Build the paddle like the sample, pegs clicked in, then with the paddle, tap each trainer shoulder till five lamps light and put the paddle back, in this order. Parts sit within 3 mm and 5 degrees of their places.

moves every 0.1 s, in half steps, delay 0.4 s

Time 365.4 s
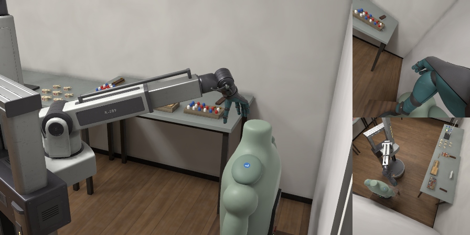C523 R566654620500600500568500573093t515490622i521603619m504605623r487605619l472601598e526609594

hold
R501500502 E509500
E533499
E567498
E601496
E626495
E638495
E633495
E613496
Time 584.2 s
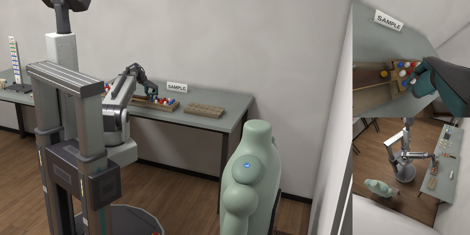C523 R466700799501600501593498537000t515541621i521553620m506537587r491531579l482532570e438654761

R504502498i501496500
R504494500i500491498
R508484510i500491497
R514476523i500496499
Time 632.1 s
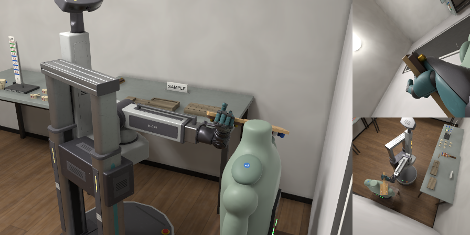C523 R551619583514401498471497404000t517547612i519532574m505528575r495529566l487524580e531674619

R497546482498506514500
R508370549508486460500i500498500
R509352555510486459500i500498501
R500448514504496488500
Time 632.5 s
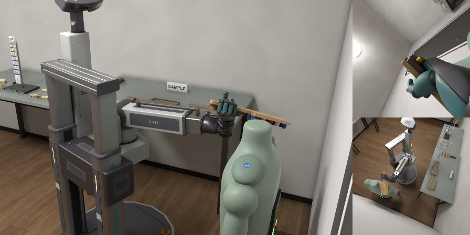C523 R551619582515401498471498404000t517548612i519533573m505528574r495529566l487524580e535664621

R497596458493512532500
R494670433487520554500
R497546482495506513500i499500500
R506370550508486460500i500501500
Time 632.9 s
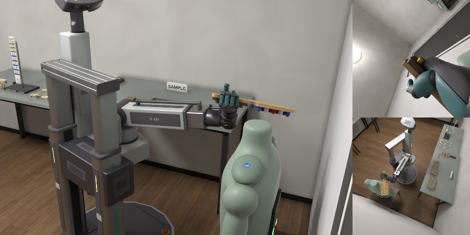C523 R551605586501400495476505403000t517547612i519531574m505528574r495529566l487524580e538657624

R507354559512486457500
R499434530i500501499
R499490506
R501496502499500498500l501500499
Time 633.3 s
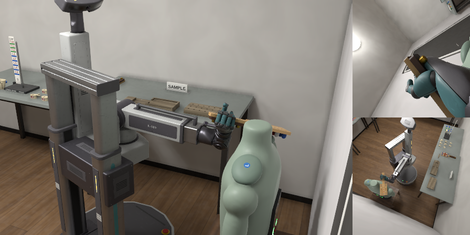C523 R551618580514401498471497404000t517546612i519531574m505528575r495529566l487524580e532673616

Ri500499498
hold
hold
hold
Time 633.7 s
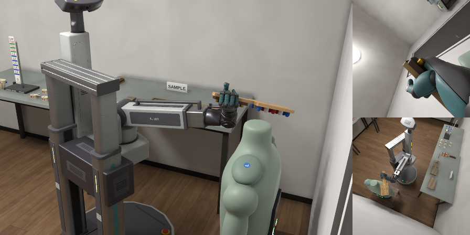C523 R551604585501400495475505403000t517547612i519532574m505528575r495529566l487524580e538656624

R499496506
hold
R499496506
hold
R500496503
hold
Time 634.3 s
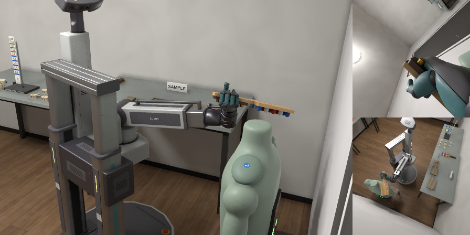C523 R551604586501400495476505403000t517547612i519532573m505528575r495529566l487524579e538656624

R500500503503496493500
R499506506505492487500
R496514508507486478500
R493522510508480470500
R492532513511474460500
R493540515514472454500
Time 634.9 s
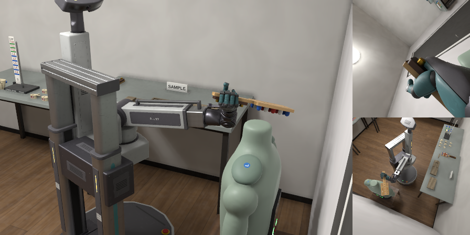C523 R551605586500400494477506403000t517547612i519532573m505528575r495529566l487524579e538656624

R496546515514472451500
R497550517514472451500
R499554520515472448500
R501556522516474447500
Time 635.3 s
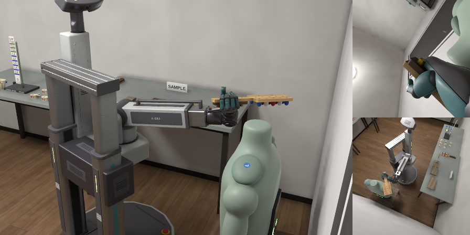C523 R549611587480403486495515401000t517547612i519532573m505528575r495529566l487524579e540657629

R503560525516478447500
R507564527516480447500
R510568532515480445500
R513570535517482444500
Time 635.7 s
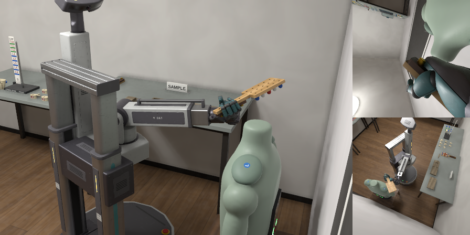C523 R547624590451419468524522406000t517547612i519532573m505528574r495529566l487524579e544659639

R515572538517484444500
R518572543517486444500
R521574547517488441500
R526578550517490441500
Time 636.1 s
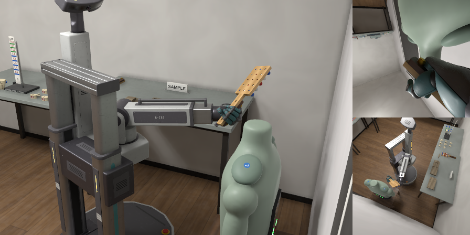C523 R548638595434441454543519412000t517547612i519532573m505528574r495529566l487524579e547661646

R529578555516494442500
R536580561516496442500
R540578563516496442500
R545578566514498444500
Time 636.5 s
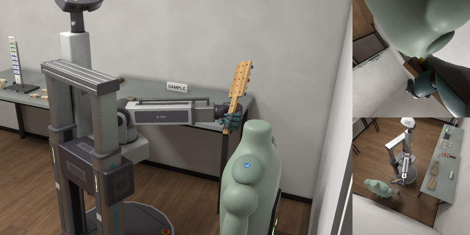C523 R552655603422475442557508419000t517547612i519532573m505528574r495529566l487524579e550663656

R550578567513500442500
R557578567510502441500i500499501
R562576566510504441500
R570574563508504443500i499498501
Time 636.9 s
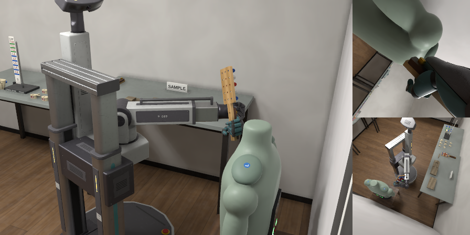C523 R559673616422511439561492421000t517547612i519532573m505528574r495529566l487524579e555666666

R577574560508504443500
R585574557506504442500
R590574551506504442500
R596574545506504442500
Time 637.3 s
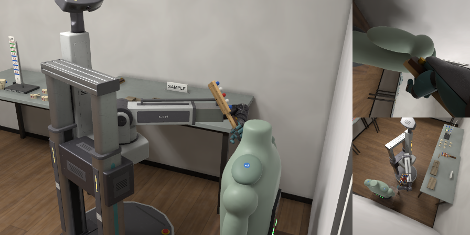C523 R571691629433544441553473419000t517547612i519532574m505528575r495529566l487524579e563672677

R600576537507504444500i501501500
R603576527507504444500l501499498
R605576516509506444500
R607574502515508445500
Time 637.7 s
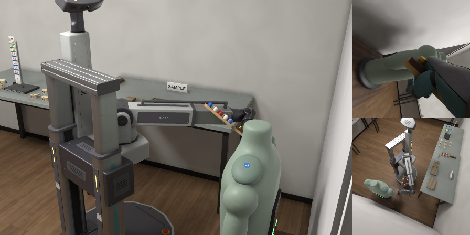C523 R590708641455569444535457417000t517547612i519531574m505528574r495529566l487524579e574680686

R605572482519510447500
R601566460526510450500i499499500
R596554434531510454500
R586542410536512457500
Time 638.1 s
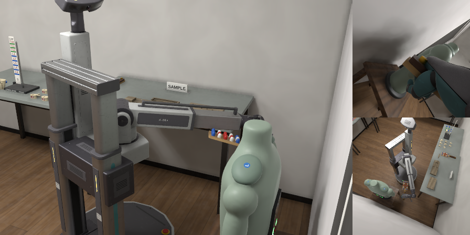C523 R612725646484585450514452414000t517547612i519532573m505528574r495529566l487524579e587690691

R576526390538512461500
R565510378537510462500
R552498377533510464500
R537490386528508470500
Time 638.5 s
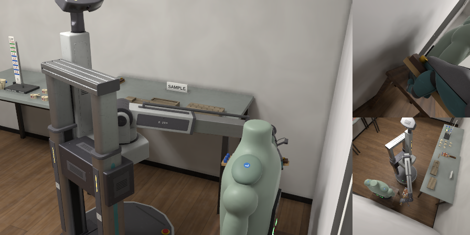C523 R634739637513593466491467406000t517547612i519532573m505528575r495528568l487524579e601698681

R526484405523506477500i501499500
R516482430516506484500
R509486457510504490500i501499501
R502492482
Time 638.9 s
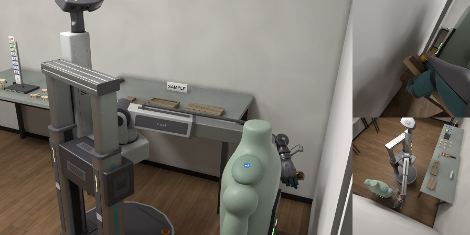C523 R648743614537592487478495403000t517547612i519532573m505528575r495528567l487524579e608696654

Ri500499501
Ri499499501
R498496501501500504500
R498496501502500506500
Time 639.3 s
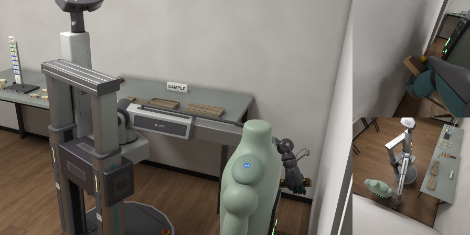C523 R652740602547588495475508404000t517547612i520531574m505528575r495528567l487524579e608693637

hold
hold
R498496501501500504500
hold
hold
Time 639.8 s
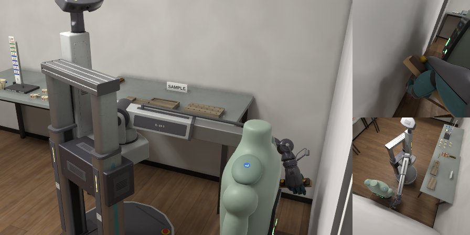C523 R652740601547588495475507404000t517547612i519531574m505528575r494528567l487524579e608692636

R500498503
hold
hold
hold
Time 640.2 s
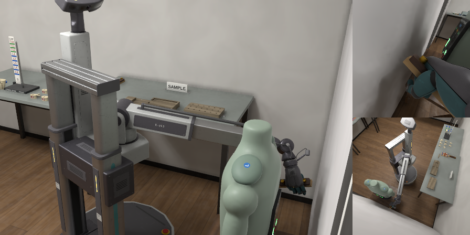C523 R652740601546589494475507403000t517547612i519531574m505528575r494528567l487524579e608692636

R488508518498498511500
R477520536491498519500
R461530559481498526500
R447532574474496533500
R434524591469492539500
R428508595466490542500
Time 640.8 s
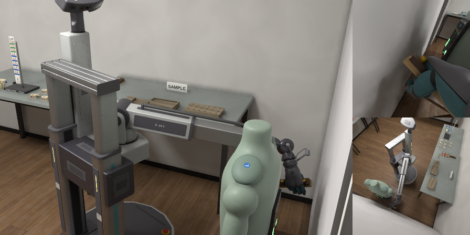C523 R651741602544589494475506403000t517547612i519531574m505528575r494528567l487524579e608693637

R428476593464484543500
R432446587468480545500
R438412576474476546500
R442390563478472548500
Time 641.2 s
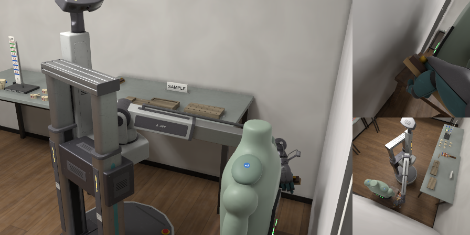C523 R640748616527594479479484403000t517547612i519531574m505528575r494528567l487524579e604701655

R445378547483470549500
R444374532486472549500i500501500
R446372517487472551500
R445374505485474552500
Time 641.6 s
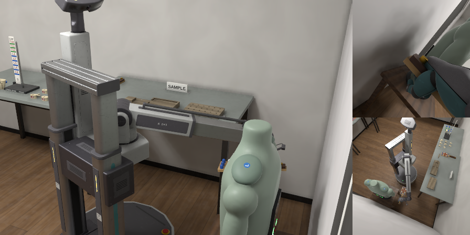C523 R625738633505591458500458409000t517547612i519531574m505528575r495528567l487524579e594700677

R443380492484476553500
R440384481483476552500i500499500
R439390470481480553500i500498500
R439396460478484552500
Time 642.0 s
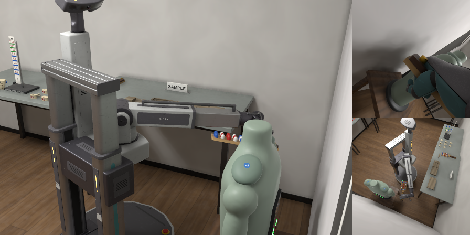C523 R613713639486584447534453418000t517547612i519532573m505528575r495528567l487524579e583681684

R442404453477488553500
R443410447474492553500
R443418444472496554500
R444422442471500552500
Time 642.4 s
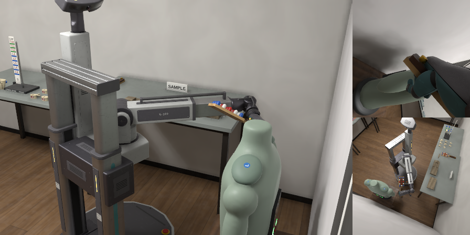C523 R600688635469568434562461432000t517547612i519532573m505528575r495528567l487524579e571664683

R446426441473502551500i500501500
R446428441473506551500
R448432444473510551500
R450436447473512551500i499499500
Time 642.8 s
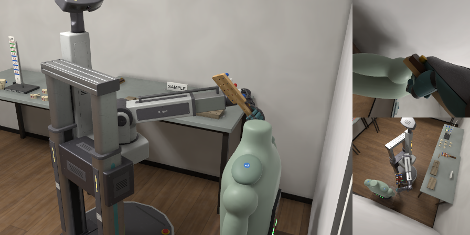C523 R587668623454541421578475442000t517547612i519531573m505528575r495528567l487523578e563654676

R454438452473516549500i499498500
R453442455475518547500i499497500
R455444458476520549500
R458446461478522548500
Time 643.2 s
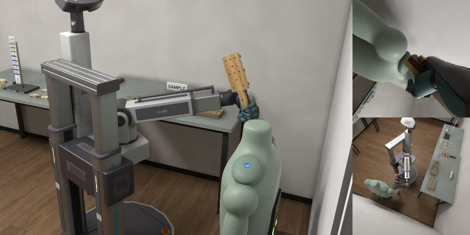C523 R575652611442506418581493442000t517547612i519533574m505528574r495528566l487523578e557651667

R460448465478524545500
R462450468480526544500
R466452473480528544500
R468454476481528543500
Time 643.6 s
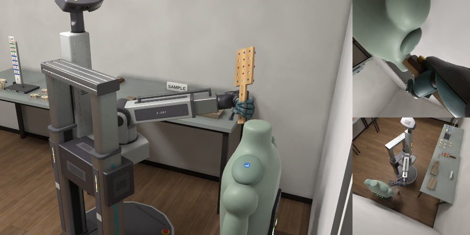C523 R565639601437470428573508433000t517547612i519531574m505528574r495528565l487523578e553652658

R471456479481530543500
R471458484482532540500
R475462486483532539500
R478464486483534539500
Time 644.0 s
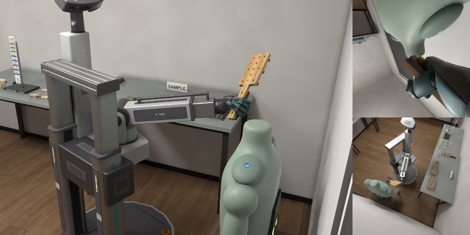C523 R558627594441439448555517418000t517546612i519531574m505528574r495528565l487523578e550654648

R480466489483536539500
R484470492484536536500
R485474493485536535500
R488476494484536533500
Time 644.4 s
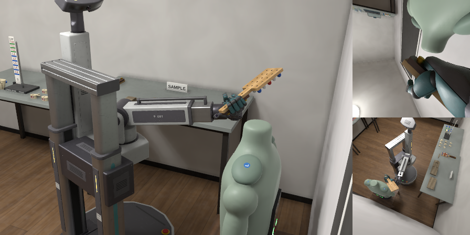C523 R552618591455416470530518406000t517546612i519531574m505528574r495528565l487523578e546656639

R492480496486534529500
R495484496489530525500
R496488498491524519500
R498492501494516512500
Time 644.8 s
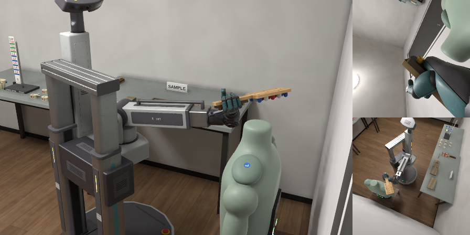C523 R549612589476403491500510400000t517546612i519531574m505528574r495528565l487523578e541659630

R500494503
R500496503499502498500
R500496503500500493500
hold
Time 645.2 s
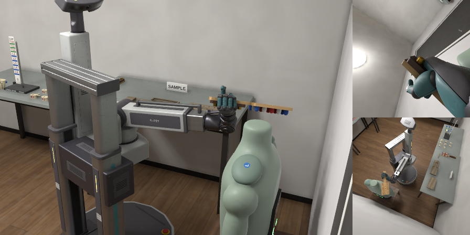C523 R549608588496400503478498403000t517546612i519531574m505528574r495528565l487523578e538661623

R500496503500500493500
hold
hold
hold
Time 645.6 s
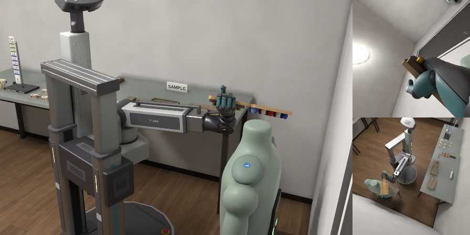C523 R549608588499400504474496403000t517546612i519531574m505528574r495528565l487523578e537661622

R502498503499500496500
R501498502
R496496498
R494512492495500503500
R508592480491508543500
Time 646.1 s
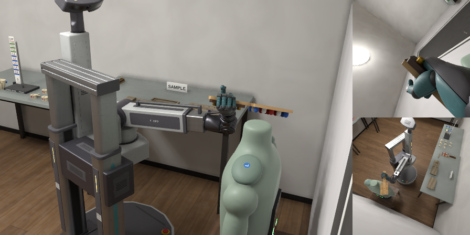C523 R548608588497400505474496403000t517546612i519531574m505528574r495528565l487523578e538661622

R519650472491514570500
R504540492497504517500i501501500
R487386519506490447500t500503499i501502500
R489372520507490444500t500502500i501502500
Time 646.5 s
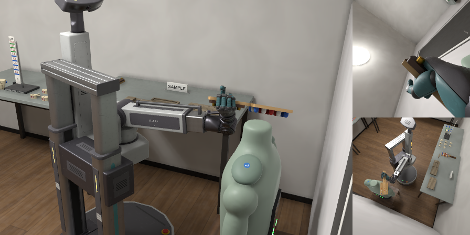C523 R548609587498400506474495404000t517546612i519531574m505528574r495528565l487523578e537662620

R496454501503498480500t500502499
R512584479495508541500i500500499
R520650473489514571500t499502499i499498498
R504540495497504520500
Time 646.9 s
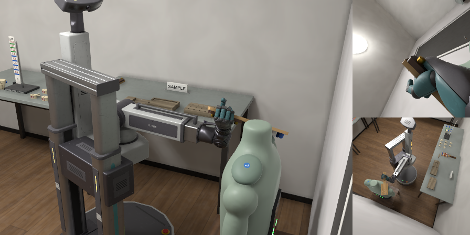C523 R549615585506400508473491404000t517546612i519532574m505528574r495529566l487524578e535668618

R487386519507492448500t499501500i499498501
R489372520509490444500r500500492
R495456503503496480500t500503499i500498501r500500496
R512586482492508540500l501500499
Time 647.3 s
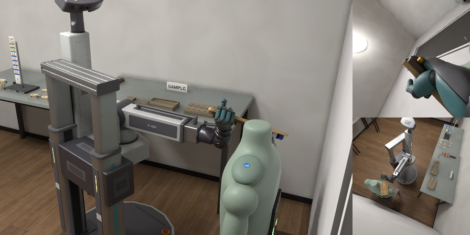C523 R551624583521403509473485405000t517547612i519532573m505528575r495529569l487524579e529676615

R520652476487514571500i500499500
R505540497497504520500i500500499
R487386519509492450500t500503499i500501499
R487372524511490446500i500502499r500500492
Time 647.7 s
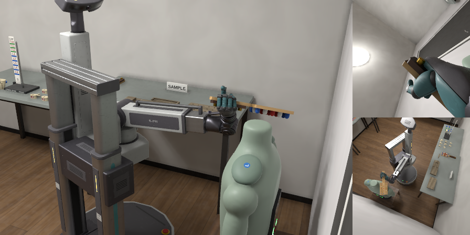C523 R548608584496400505475496403000t516546613i519531574m505528574r495528566l487523578e538661618

R490442514504496475500r500500496l501500499
hold
Ri500499499
Ri500498499
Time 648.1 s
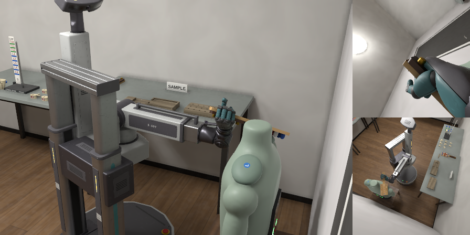C523 R550614583506400507473491404000t517546613i519531574m505528575r494528565l487523578e535667616

hold
hold
hold
R498504504503494490500
